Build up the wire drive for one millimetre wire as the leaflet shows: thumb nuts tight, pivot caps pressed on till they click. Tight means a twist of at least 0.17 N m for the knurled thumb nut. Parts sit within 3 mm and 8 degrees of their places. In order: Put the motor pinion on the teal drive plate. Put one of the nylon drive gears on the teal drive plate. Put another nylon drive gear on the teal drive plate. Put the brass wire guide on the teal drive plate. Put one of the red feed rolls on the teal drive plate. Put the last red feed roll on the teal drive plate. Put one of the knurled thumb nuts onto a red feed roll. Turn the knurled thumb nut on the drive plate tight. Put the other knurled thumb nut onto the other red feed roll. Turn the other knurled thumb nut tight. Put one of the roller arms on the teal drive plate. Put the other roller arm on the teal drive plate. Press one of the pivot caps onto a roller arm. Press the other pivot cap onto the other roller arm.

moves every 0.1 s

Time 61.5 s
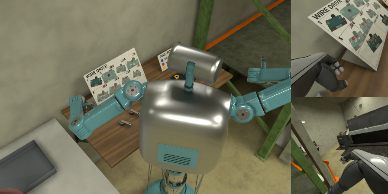C547 R675760528547552571582504443096t515488623i521606624m504606625e667700461 L398844545509600503528500404028t515475624i524432626m506432625e421771454

L467497542
L468500540
L474504532
L482510522
L491511512
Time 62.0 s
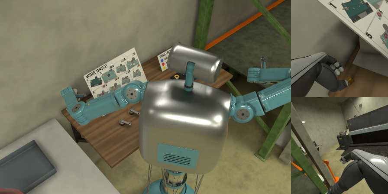C547 R675760528547552571582504443096t515488623i521606624m504606625e667700461 L385846561509600502528500404028t515475624i524432626m506432625e417773476

hold
hold
L500501499
hold
hold
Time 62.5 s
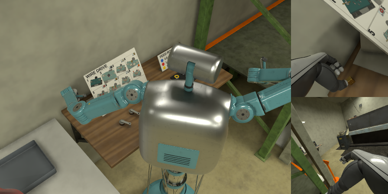C547 R675760528547552571582504443096t515488623i521606624m504606625e667700461 L385847562509600503528500404028t515475624i524432626m506432625e418774478

L501508500
L503515500
L503520500
L502521500
L502519500500499500500
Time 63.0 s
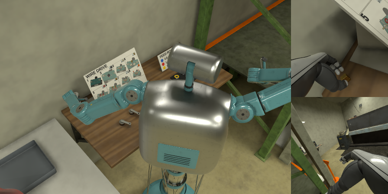C547 R675760528547552571582504443096t515488623i521606624m504606625e667700461 L386854562509600503528500404028t515475624i524432626m506432625e421779481

L502513500
L501507500
hold
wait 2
Lt500494500i500506500m500505500
hold
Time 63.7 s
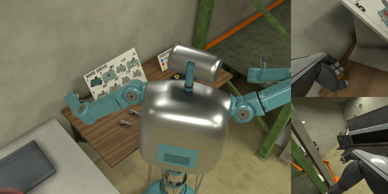C547 R675760528547552571582504443096t515488623i521606624m504606625e667700461 L386858562509600503529500404026t515474624i524433626m506433625e422781483

Li500507500m500505500
Lt500495500i500507500m500505500
Lt500496500i500507500m500505500
Lt500496500i500507499m500505500
Lt500495500i500504499m500505500
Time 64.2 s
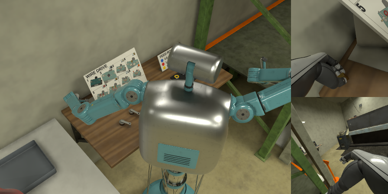C547 R675760528547552571582504443096t515488623i521606624m504606625e667700461 L386858562509600503529500404010t515467625i524443626m506441625e422781483

Lt500500499i500501499m500505500
Lt500495498i499503499m500501499
L500500500t501491497i499506498m500502498
Lt501487496i499507498m500503497
L500493501t501488497
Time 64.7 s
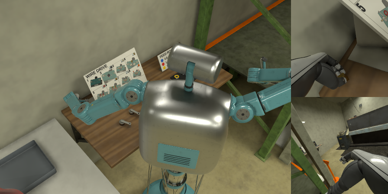C547 R675760528547552571582504443096t515488623i521606624m504606625e667700461 L386858562509600503529500404008t515466624i524444626m506442625e422781483

L500481501
L505474493500499500500i498506498
L516474479500498500500
L526480467500497500500
L531489460499495499500
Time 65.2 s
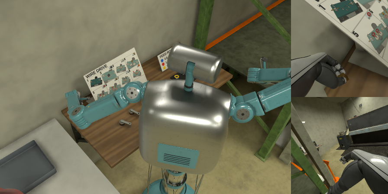C547 R675760528547552571582504443096t515488623i521606624m504606625e667700461 L390848557508600503531500405007t515465624i524444626m507442625e418773468

L533496457499494499500
L533498457500494499500
L533498457500494499500
L533498457499494499500
L535499459499494500500e544518456
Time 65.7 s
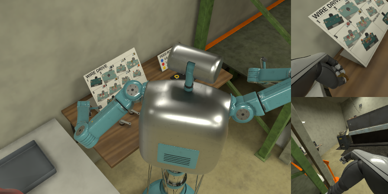C547 R675760528547552571582504443096t515488623i521606624m504606625e667700461 L409845533508600503542499409007t515465624i524444626m507442625e430775442

L539498463500493500500e551520459
L544496472500493499500e549517469
L548493486499493499500e539513481
L550491502499494499500e533519496
L549490516499494499500e522524509
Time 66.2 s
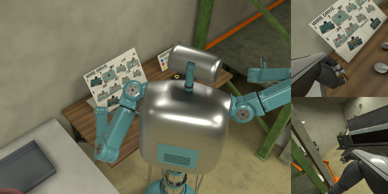C547 R675760528547552571582504443096t515488623i521606624m504606625e667700461 L430843521508600504552499415007t515465624i524444626m507442625e454785428

L547489525499493499500t503490497m499505498e506522520
L545488529499493500500e494521529
L544488529500494500500e501525534
L544488528500494500500e509529539
L545488529499495499500e510528544
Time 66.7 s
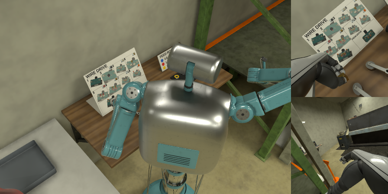C547 R675760528547552571582504443096t515488623i521606624m504606625e667700461 L456837536508600504563498422007t516466624i524444626m506442625e457798443

L545488529499496499500e515527548
L544489529500496500500e521524549
L545488529500497500500e516519551
L545488529e518514552
L545489529e518510552
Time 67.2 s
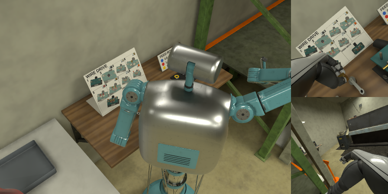C547 R675760528547552571582504443096t515488623i521606624m504606625e667700461 L479830552507600504568498427007t516466624i524444626m506442625e465809470

L545491529e520506550
L545493529e526503546
L545495529t501489497m500504499e533500540
L546497529e536498536
L546498529e537495532
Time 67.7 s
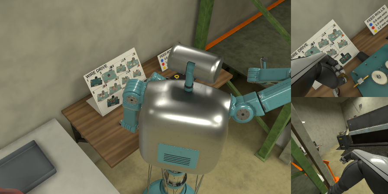C547 R675760528547552571582504443096t515488623i521606624m504606625e667700461 L503827568508600504568498426007t515466624i524444626m506442625e479810493

L546500529e536492530
L543505528
L539512525
L530518519e514492518
L518521511e501495512
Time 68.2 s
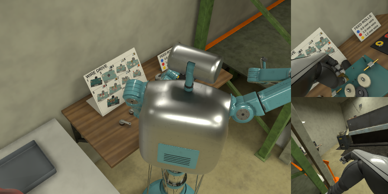C547 R675760528547552571582504443096t515488623i521606624m504606625e667700461 L524831582508600504568498426007t515466624i524444626m506442626e494806506

L507518505e497499504
L502510501
hold
hold
hold
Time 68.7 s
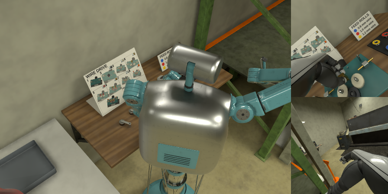C547 R675760528547552571582504443096t515488623i521606624m504606625e667700461 L526836583508600504568498426007t515466624i524444626m506442626e494806507

hold
L500500500501499501500
L501500499503499502500
L501500499503500503500
L501501499503500503500
L501503500
